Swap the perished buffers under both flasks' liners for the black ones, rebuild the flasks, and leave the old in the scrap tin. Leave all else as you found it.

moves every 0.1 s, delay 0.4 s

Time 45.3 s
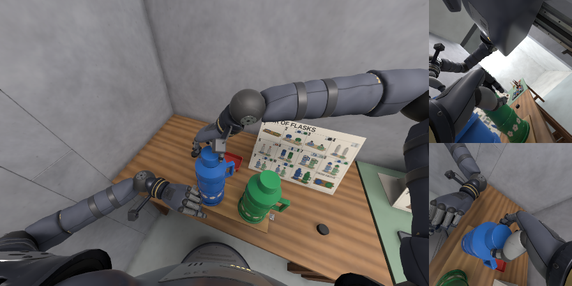C549 R496594319509599495412510546055t514512624i524582626m506583626r490542556l478542551e593529303 L489621282579558479453579539002t515465625i516441626m506456574r490460566l479461559e382603256

R499460499500518500500
R500453500500522500500e492465486
R501448500500525499500e489461483
R500445499501525499500e486462482
R500446499501524499500e485465481
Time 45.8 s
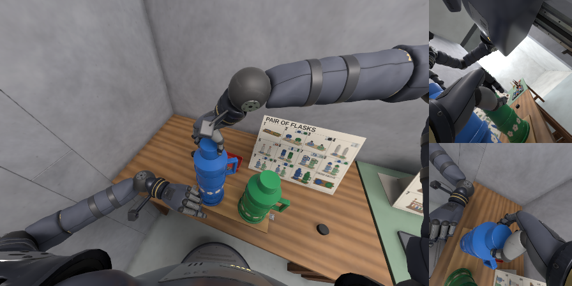C549 R496581319509599493423511563055t514512624i524581625m506583626r490543556l478542551e591522301 L489621282579558479453579539002t515465625i516441626m506456574r490460566l479461559e382603256

R500445501500522499500t504536491e485468481
R500445502500520499500e484471482
R501446503500518499500e484474482
R502447504500515500500e485478483
R504449507500512500500
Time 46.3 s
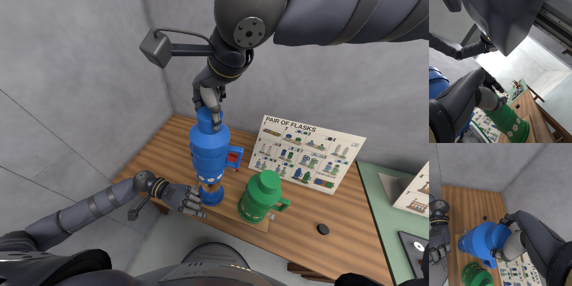C549 R497550320505599491463511592055t515512624i524581625m506583626r490543556l478542551e584499290 L489621283579558479453579539002t515465625i516441626m506456574r490460566l479461559e382603256

R506453511500510499500
R508463516500508499500
R510473520500506500500
R512486524500506500500
R513497527501506499500
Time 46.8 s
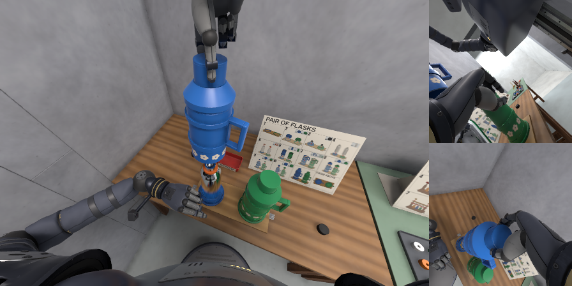C549 R498522323503599489489511599055t516512624i524582625m506583626r490543556l478542551e576489282 L489621283579558479453579540002t515465625i516441626m506456574r490460566l479461559e382603257

R514509529501505499500
R515520530500505500500e505509509
R515530531500506500500
R515537530501506500500
R514541528501506500500
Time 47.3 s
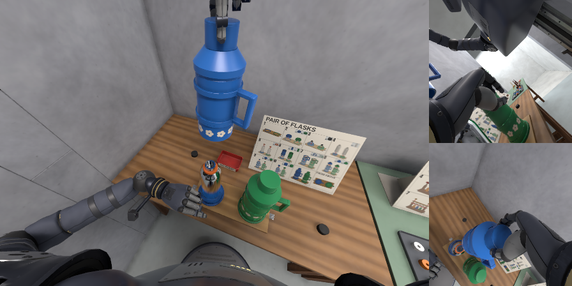C549 R504517336503599489500511599055t516512624i524582625m506583626r490543556l478542551e574490284 L489621283579558479453579540002t515465625i516441626m506456574r490460566l479461559e381603256

R513542527500506500500
R512542527500505500500
R512542526500505500500
R512543526500506500500e502518513
R512543526501506500500e500517512
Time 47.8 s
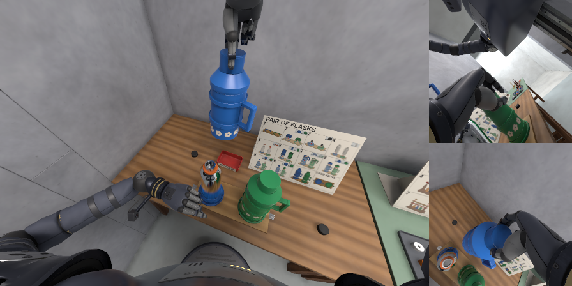C549 R511535351501599489510511599055t516512624i524582625m506583626r490543556l478542551e577496290 L489621282579558479453579539002t515465625i516441626m506456574r490460566l479461559e381603256

R512542526501506500500e499519513
R513542526500506500500e498521514
R513542527500505500500e496522514
R513542527501505500500
R513541528501506499500
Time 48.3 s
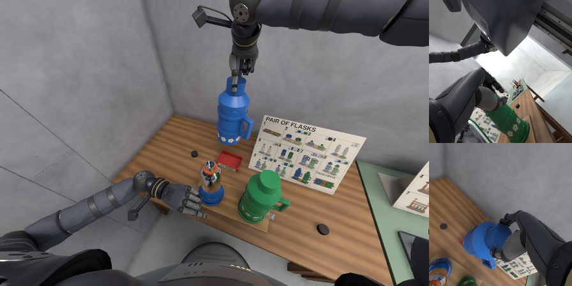C549 R518559366500599489520510597055t516512624i524582625m506583626r490543556l478542551e579507298 L489621282579558479453579539002t515465625i516441626m506456574r490460566l479461559e381603256

R513540529500506499500
R514539530500506500500
R514538530501505500500
R513535528501505500500
R512532525501505500500
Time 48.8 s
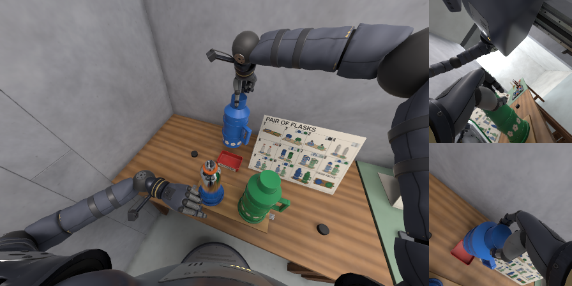C549 R526585383500599489532511594055t516512624i524582625m506583626r490543556l478542551e575523307 L489621282579558479453579539002t515465625i516441626m506456574r490460566l479461559e381603256

R510528521501504500500
R508524518500503500500
R505519514500502500500
R504515509
R502510505501501500500
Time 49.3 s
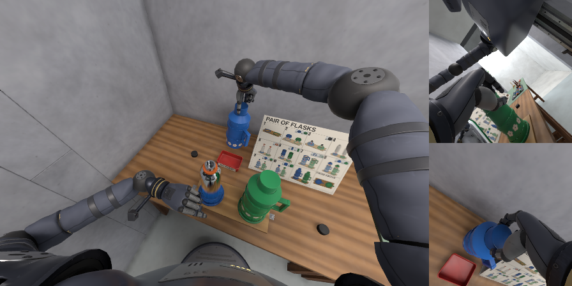C549 R532604396498599489540511591055t516512624i524582625m506583626r490543556l478542551e569536312 L489621282579558479453579539002t515465625i516441626m506456574r490460566l479461559e381603256

R501506502
R500504499
R501504499
hold
R502504500
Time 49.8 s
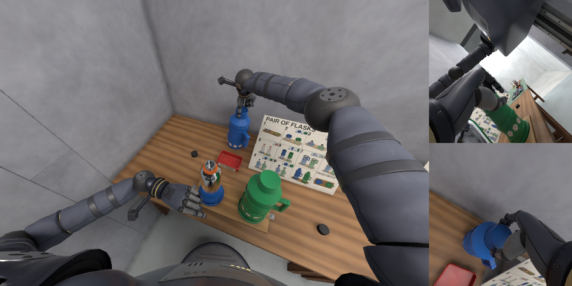C549 R535613403498599489542511590055t516512624i524581625m506582625r490543556l478542551e562546314 L489621283579558479453579540002t515465625i516441626m506456574r490460566l479461559e381603256

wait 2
R502505500t501519497i498491499m500490498
R502504500t499500500i500499500m500499500
R501503499t500499500i500502500m500502500
R501502499t500499500i500503500m500503500
Rt500498500i500504500m500504500
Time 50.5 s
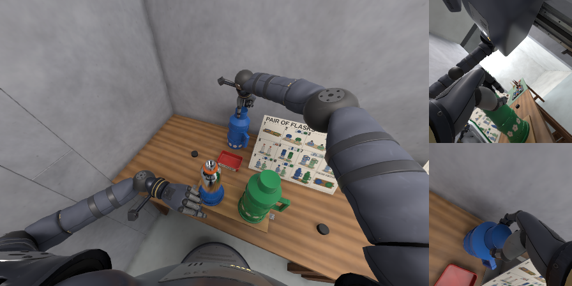C549 R535613403498599490542510590055t516512624i524581625m506582625r490543556l478542551e562547315 L489621283579558479453579540002t515465625i516441626m506456574r490460566l479461559e382603257

R501498500t500492500i500507500m500507500r500499502l500499501
R501491500t499494500m500504500r500497503l500500503
R499483499500499500500t499498500i500502500m500501500r500498506l500499503
R496472495500496500500t499502500r500499504l501498506
R493461491501491500500
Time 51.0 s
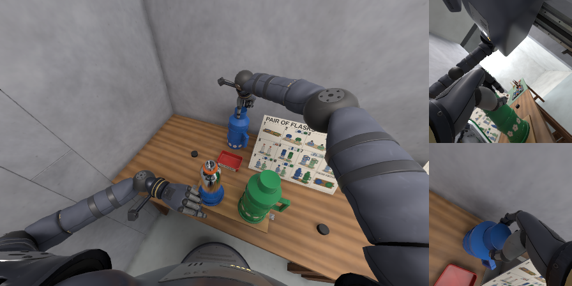C549 R535614402498599489543511590064t516507624i524585625m507586625r490543556l478542551e562547314 L489621282579558479453579539002t515465625i516441626m506456574r490460566l479461559e381603256

R489451486501486500500r500500502
R485448481501481500500r500500502l500500502
R481449476501479500500r500500502
R478454470501478500500r500500502
R475462463501478500500r500500502e521472485
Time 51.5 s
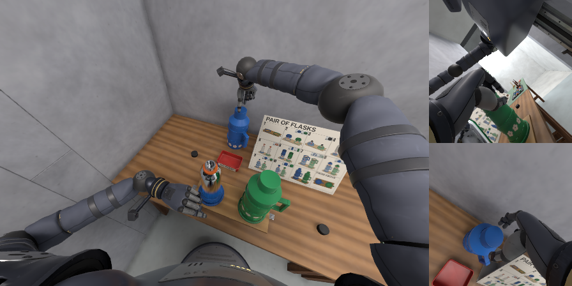C549 R533599400499600490534509594070t515504624i524589625m507589625r490540562l479539558e566539313 L489621282579558479453579539002t515465625i516441626m506456574r490460566l479461559e382603256

R473471457501478501500r500500502e521477485
R472484452501478501500e521484486
R472495449501478501500
R473506448500478501500
R475514448500478502500
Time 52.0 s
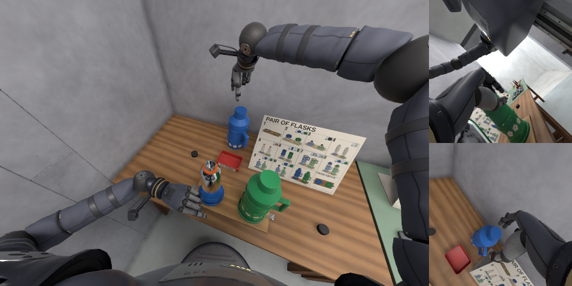C549 R520574382503600494491506599069t515504624i524589625m507589625r490540565l478539559e580520305 L489621283579557479453579540002t515465625i516441626m506456574r490460566l479461559e382603256

R477521448500478502500
R478526449500478501500
R480529450500478501500e507510501
R483532450500478502500e508512501
R487533451500479502500
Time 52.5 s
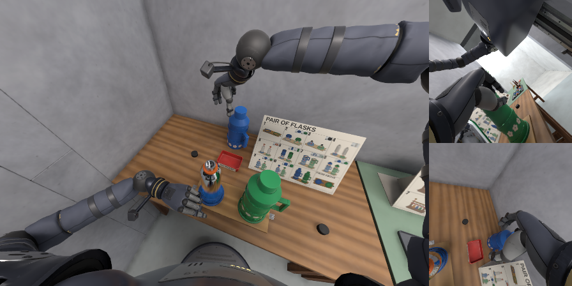C549 R505577354503600498451503587069t515504624i524589625m507589625r490540566l479539559e590519300 L489621283579558479453579539002t515465625i516441626m506456574r490460566l479461559e381603256

R491532453500480502500
R495525462500484501500
R499518473499489501500
R499510485499494501500
hold
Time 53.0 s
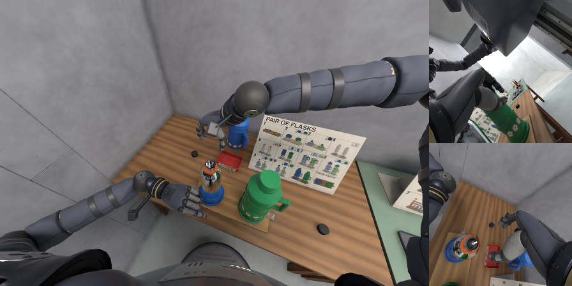C549 R497594327501600500421501561069t515504624i524589625m507589625r490540566l479539559e594526301 L489621283579558479453579540002t515465625i516441626m506456574r490460566l479461559e382603256

hold
hold
R500505500t500506500i500494500m500495500
R500511500
R500515500t500505500i500494500m500495500
R500516500t500505500i500496500m500496500
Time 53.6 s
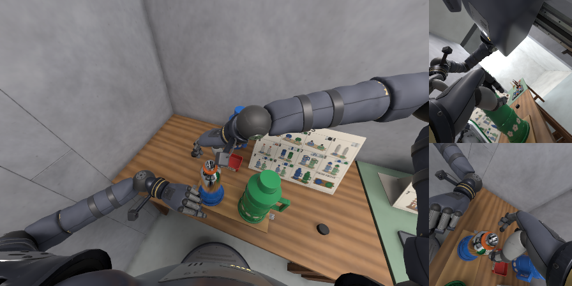C549 R496599319500600500415500552069t515504624i524589625m507589625r490540566l479539559e595529302 L489621283579558479453579540002t515465625i516441626m506456574r490460566l479461559e381603256

R501514500t500508500i499496500m500496500r500500499
R501511500t500502500i500499500m500498500r499500500
R500507500t500507499i499495500m500495499r500500499
R500504500t500498500i500501500m499500500r500500501e498499501
Ri500501500m500501500
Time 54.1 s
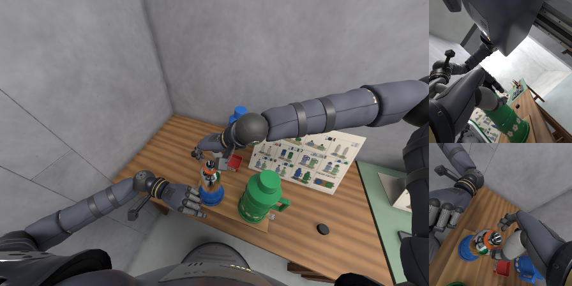C549 R496604319500600500415500552056t515511624i524582625m506582625r490540566l479539559e594533303 L489621283579558479453579540002t515465625i516441626m506456574r490460566l479461559e381603256

hold
R500500499
hold
Rt500505500i500496500m500496500 Lt500503500i499497500
Rt500512500i500488500m500488500 Lt500512500i499488500
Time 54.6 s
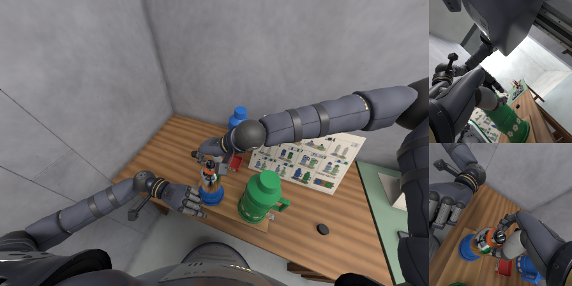C549 R496608320500600500415500552050t515515624i524580625m506580625r490540566l479539559e594535304 L489621283579558479453579540002t515465625i516441626m506456574r490460566l479461559e382603256

Rt500512500i500488500m500488500 Lt500517500i499483500
Rt500511500i500488500m500488500
Rt500505499i500499500m500497499r500500499
Rt501519495i499495498m499493497r500500497l500500498
R500501500500499500500t503532489i498489496m499487494l501500497
R500501500t503533488i498485495m499484493r500500497
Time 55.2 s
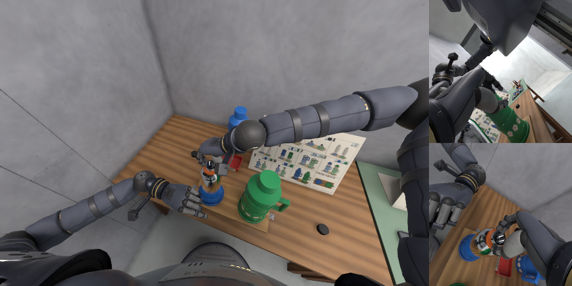C549 R496608319500600500415500552036t515520625i524570626m506572626r490540566l479539559e594535304 L489621283579558479453579540022t514479625i515427626m506456574r490460566l479461559e382603256

Rr500500497l501501498
R500498500r500500497l501500498
R500496500500501500500r500500497l500500498
R500492500r500500497l500500498
R501488500
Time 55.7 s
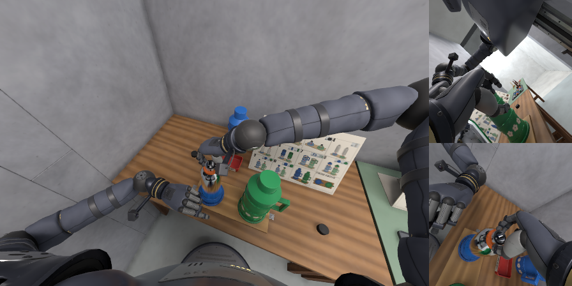C549 R496608319500600500414500551035t514522624i524570625m506573626r490540563l479539557e594535304 L489621283579558479453579540028t514483625i515424626m506456574r490460566l479461559e382603256

R503485501r500501497l500501498
R506483502500501500500
R510480504500502500500
R515479506500503500500r500501499l500501499
R520479509500504499500
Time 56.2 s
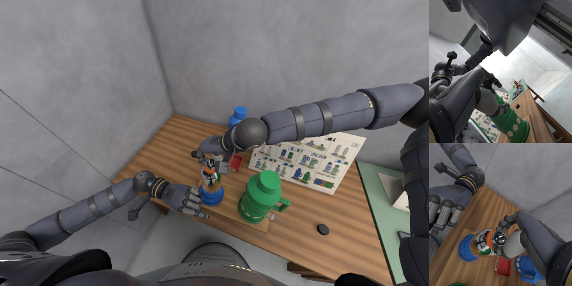C549 R496606319500600500415500552035t513522624i524570625m506573626r490540559l479540554e595533303 L489621282579558479453579539028t514483625i515424626m506456574r490460566l479461559e382603256

R525479510500505499500
R529479512500506500500r499501499
R533480514500507500500 L500501501
R537481515500507500500e523496476 L497506509502499505500
R538482514500507500500e523498475 L494512519505498511500
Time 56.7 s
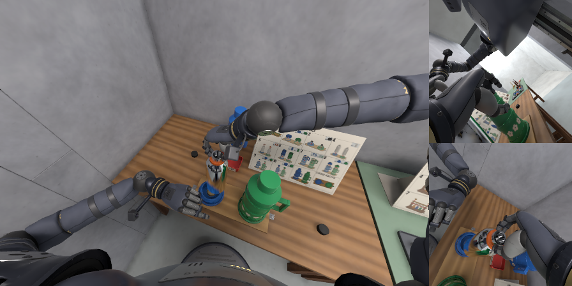C549 R503596322500600500417500556035t513522624i524570625m506573626r490541557l478542551e601528297 L489621282579558479453579539028t514483625i515424626m506456574r490460566l479461559e382603256

R539485513500508500500e523501475 L491518530507497517500e496488521
R539488512499508500500e523504475 L489523539507496522500
R540492509500507500500e521506475 L489524545507494525500
R540496506500507499500 L492522545506494526500
R540501501500508499500 L503521541505493527500
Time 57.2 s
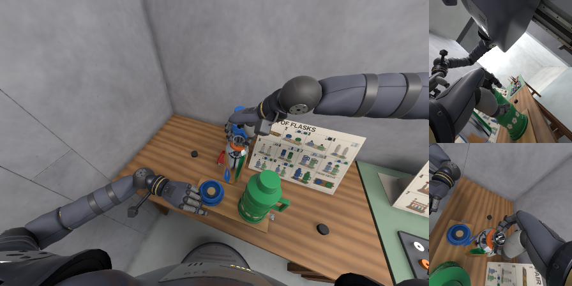C549 R524585331500600500426500567035t513522624i524570625m506573626r490542556l478542551e617526282 L487625288573567483444571542028t514483625i515424626m506456574r490460566l479461559e381600262

R539506498500508500500 L515523536503492527500
R537513494500507500500 L527527526502492526500
R535517491500507499500 L534531517501492524500
R531518489500507500500 L529528510501493518500
R526518489500506500500 L520522505501494512500
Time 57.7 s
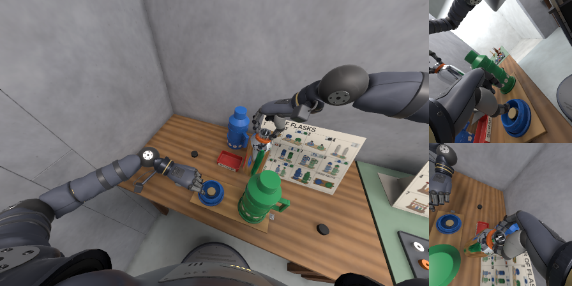C549 R543583334500600500435500576035t513522624i524570625m506573626r490542556l478542551e626530271 L483638310539592496417537541028t514483625i515424626m506456574r490460566l479461559e385597275

R520515490500504499500 L509512501500497507500
R514513490499503499500 L502503499500499502500
R510510493500503500500 L499500500
R507507495500503500500
R504503497
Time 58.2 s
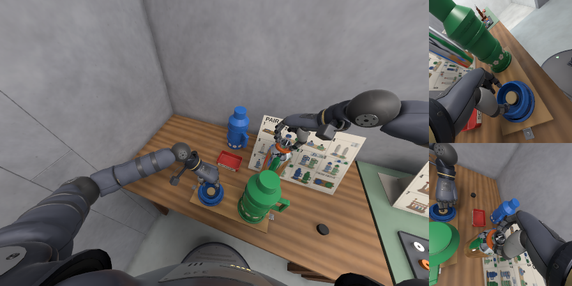C549 R561592329499600500446499584035t513522624i524570625m506573626r490542556l478542551e634540255 L495653319502600500404502529028t514483625i515424626m506456574r490460566l479461559e403602292

hold
hold
hold
hold
L500507499
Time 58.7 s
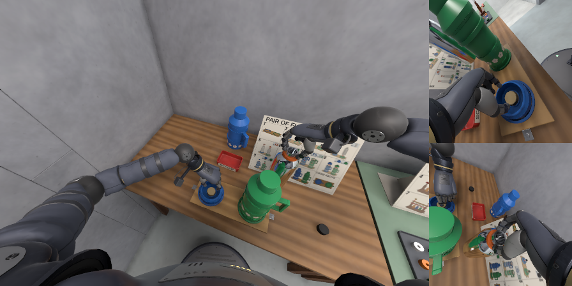C549 R567597326500600500450500587035t513522624i524570625m506573626r490542556l478542551e636544249 L496654320500600500404500528028t514483625i515424626m506456574r490460566l479461559e404602293

L500514499
L499519500
L499520500
L500516499
L500511499
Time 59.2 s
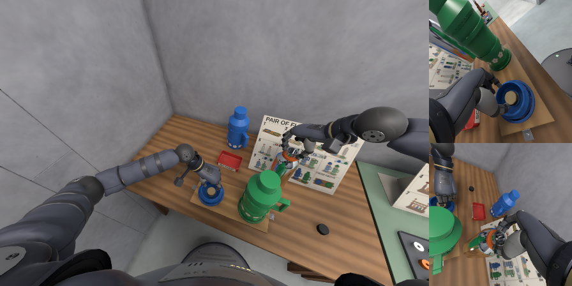C549 R567597326500600500450500587035t513522624i524570625m506573626r490542556l478542551e636544249 L496656319500600500404500528028t514483625i515424626m506456574r490460566l479461559e405603292

L500508500
L500506500
hold
R500499500 Lt501500500
Lt501501500
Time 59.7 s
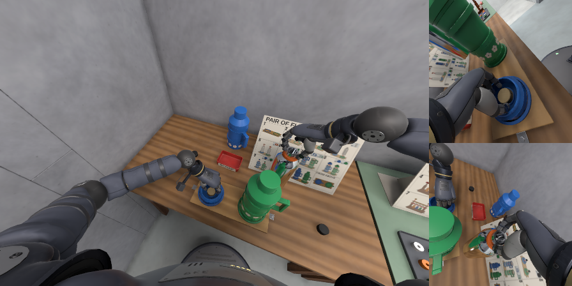C549 R567597326500600500450500586035t513522624i524570625m506573626r490542556l478542551e636544249 L496664320500600500404500528028t514483625i515424626m506456574r490460566l479461559e406606290

hold
Lt500496500i500505500
L499501499t500495500i500506500
Lt500495500i500506500
L500501500t500499500i500503500
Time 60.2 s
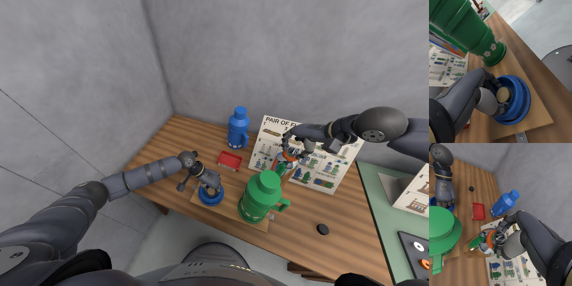C549 R567597326500600500450500586035t513522624i524570625m506573626r490542556l478542551e636544249 L496665320500600500404500528026t515481624i515425626m506456574r490460566l479461559e407606290

Lt501495499i501508498m500500499r500500499
Lt501489498i502513497m500500497r500500497l500500497
L499500500t501484496i502515496l501500497
L499494500m500500497r500500497
L500486500i502515497m500500497r500500497l501499498
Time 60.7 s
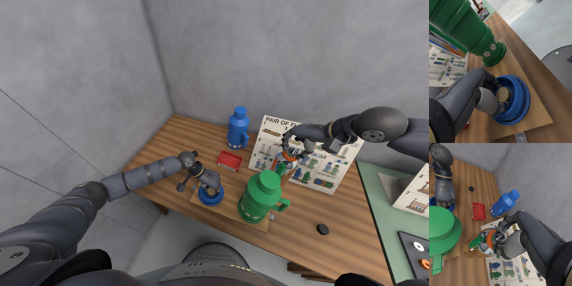C549 R567597326500600500450500586035t513522624i524570625m506573626r490542556l478542551e636544249 L496665320500600500404500528022t515479625i515429626m506456574r490460566l479461559e407606290

L501476502500499500500m500500497r500500497l500500498
L501469504500497500500t502486497i502515496m500500497r500500497l500500498
L504464510500492500500m500500497r500500497l500500498
L508463517500486500500
L512470525500481500500m500500497r500499498l500499498
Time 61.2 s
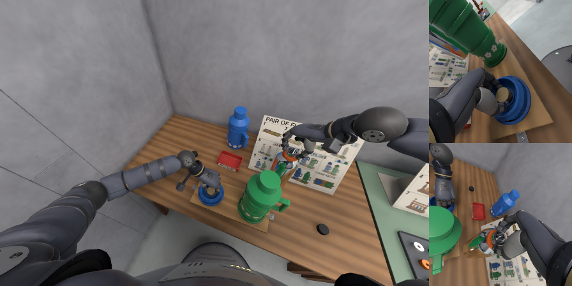C549 R567597326500600500450500586035t513522624i524570625m506573626r490542556l478542551e637544249 L496663319500600500404500528019t515477624i515430625m506456570r490460562l479460556e406605290

L515480533500478500500
L517497539500476500500
L519512542500476500500m500499498r499499498l500499499
L519520544500476500500
L520520546501476500500
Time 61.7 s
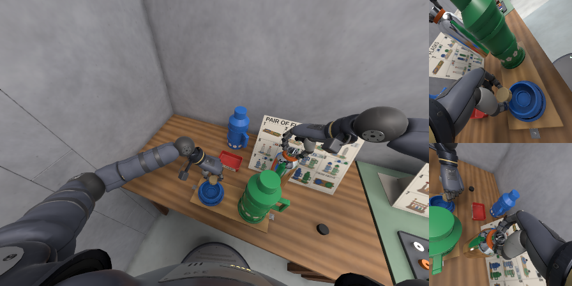C549 R567597326500600500450500586035t513522624i524570625m506573626r490542556l478542551e637544249 L499645327500600500400500509019t515477624i515431625m506456565r491460558l479460553e406601295

L520517547501476500500r500498499e534504511
Re500497500 L520513545501478500500e536500511
L516510537501482500500e532499508
L512507526502487500500
L505503513
